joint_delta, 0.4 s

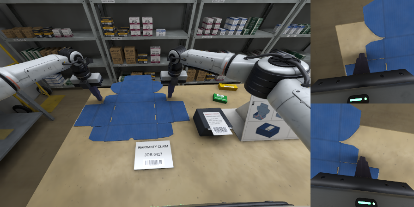R joints 92 15 -101 55 -87 77 -139, 633 -123 25, 14 1 -99, 0 -100 -1, 0. L joints 89 36 -93 59 -91 79 -157, 632 305 24, 14 -1 -99, 0 -100 1, 0. Torso joints 280. Base. Camera 151 -5 450, 70 -4 -72, -6 -100 0

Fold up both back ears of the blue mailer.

R483468498452496493483501 L487470495466491488498501 B500500500
